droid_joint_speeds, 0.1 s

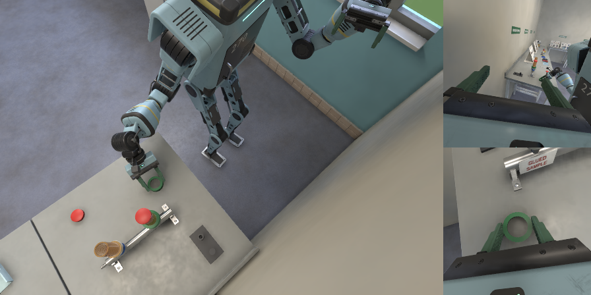R joints -13 -4 80 117 -124 82 -51, 94 -588 21, 60 -19 -78, -30 -95 0, 58. L joints 50 0 7 118 88 -98 151, 413 82 432, 7 -100 -7, -99 -6 -9, 110. Torso joints 500. Base. Camera 443 -631 941, -23 33 -92, 80 60 1

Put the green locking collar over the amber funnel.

[-0.04, 0.06, 0.04, 0.12, 0.05, 0.10, 0.13, 0.50, 0.00, 0.00, 0.00, 0.00, 0.00, 0.00, 0.00, 0.00, 0.000, 0.000, 0.000, 0.00]
